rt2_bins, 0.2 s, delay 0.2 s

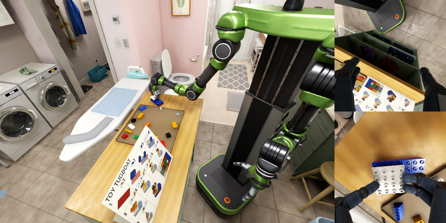R 291 -769 57, 0 0 -100, -11 99 0, 44, tips 0 -30 129, 12 31 131, -12 31 131. L 360 210 164, 4 -40 -92, 56 77 -31, 126, tips 0 75 145, 12 -74 147, -12 -74 147. Base. Camera 787 325 880, -37 -66 -65, -84 54 -6

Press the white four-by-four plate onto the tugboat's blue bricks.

0 128 128 125 128 128 128 197 128 128 128 128 128 128 128 128 128 128 128 128 128 128 128 0 128 128 128 128 128 128 128 128 128 128 128 128
